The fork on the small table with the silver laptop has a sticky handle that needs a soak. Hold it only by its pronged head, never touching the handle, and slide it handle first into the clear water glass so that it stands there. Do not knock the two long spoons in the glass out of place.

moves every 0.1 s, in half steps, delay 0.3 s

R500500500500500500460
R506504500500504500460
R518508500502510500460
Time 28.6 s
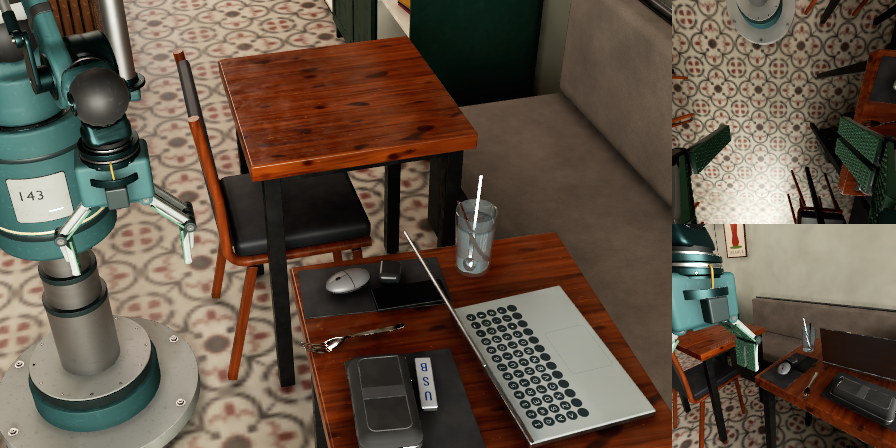C537 R410733532500600500597500524164e348558634

R532514501502520498500
R544520501502528498460
R550524503504530498460
R554524501504532498460
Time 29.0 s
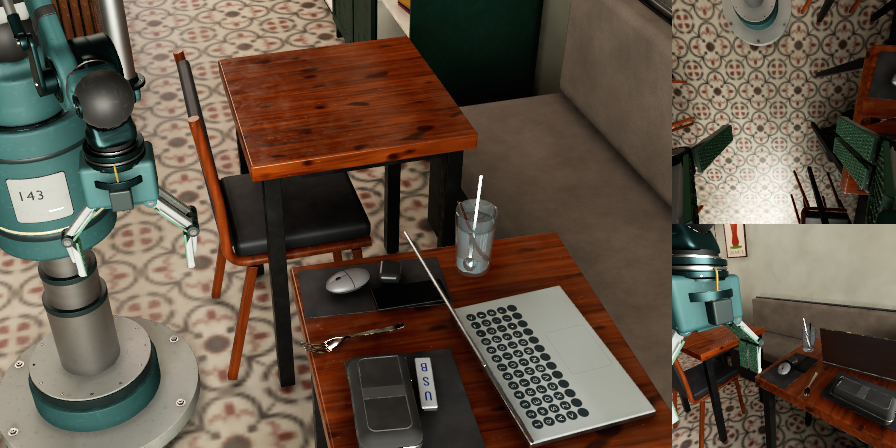C537 R413734532500600501598500519150e350559633

R554524501504534498460
R556524503504534496460
R554526501504534496460
R554524503502534496460
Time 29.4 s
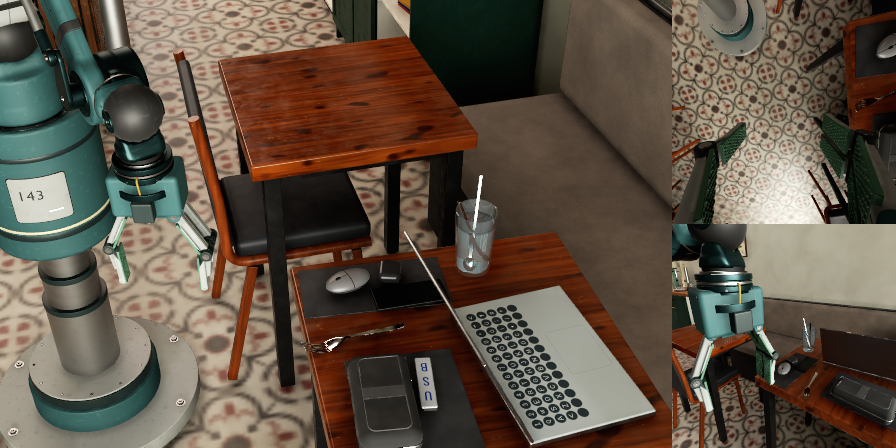C537 R424739532501600503600499494121e356562628

R556524501502532496462
R554524501504532496500
R554526501504534496500
R554524503504534496500
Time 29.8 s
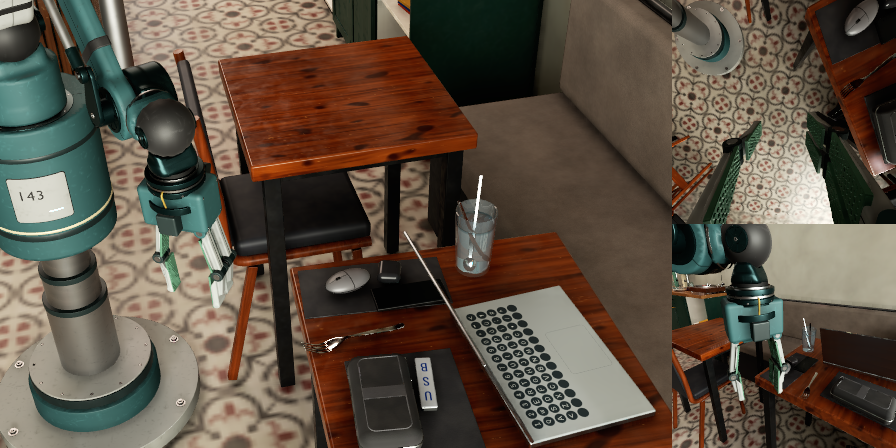C537 R437745533503600504595498468067e364566622

R554524503502534496500
R556526501502534496500
R554524501504534496500
R554524501504534496500
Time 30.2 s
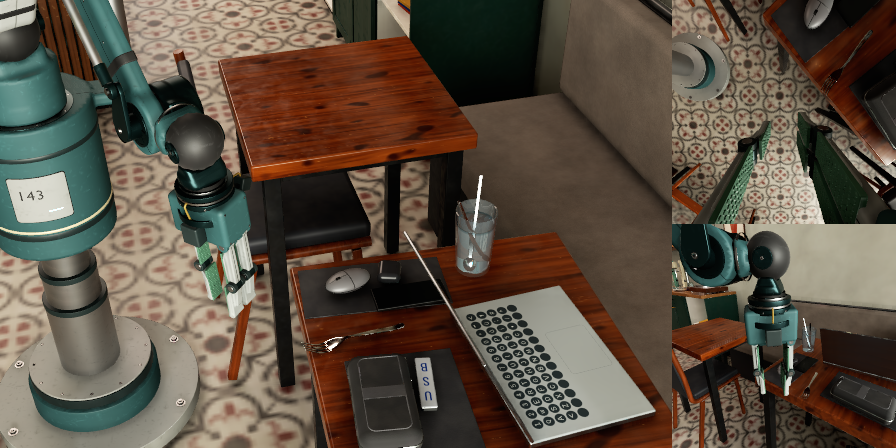C537 R449751533506600506583498444046e371571618

R554524503502532496500
R554526503502532496500
R552524501504534496500
R552522501502534496500
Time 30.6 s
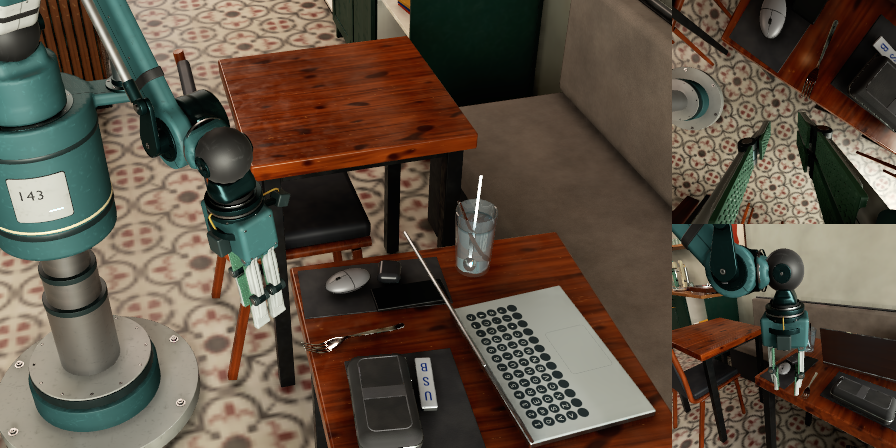C537 R461756533509599506565499424046e378576614

R546520501502526496500
R534516501502520498500
R518510500502512498500
R506502502500504498500
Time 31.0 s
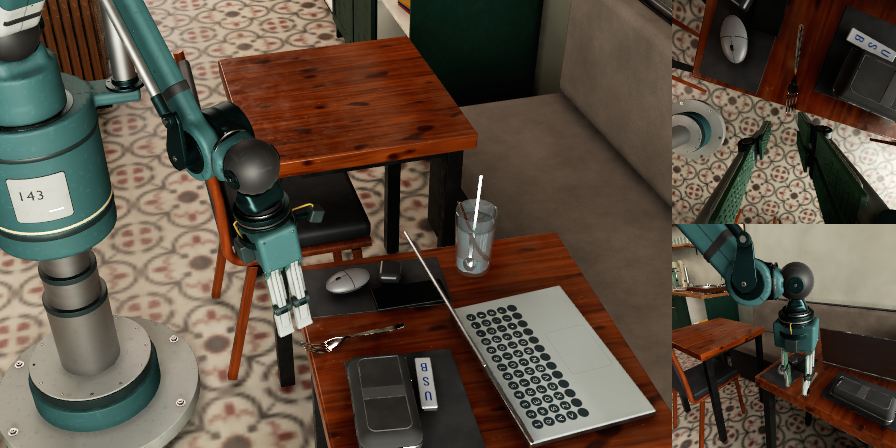C537 R473762534511599505544500410046e385581611

hold
hold
R502502500
R508514500
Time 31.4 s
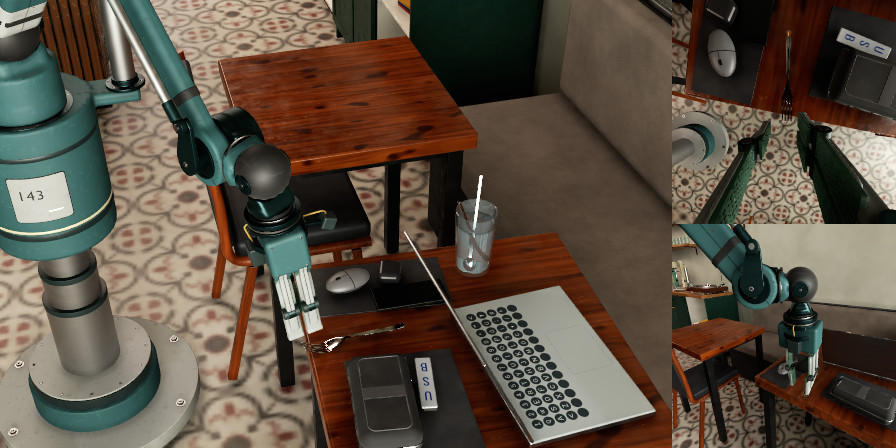C537 R476764534512599505537500407046e388584610

R514528498
R516542496500500498500
R516550498
R514544500
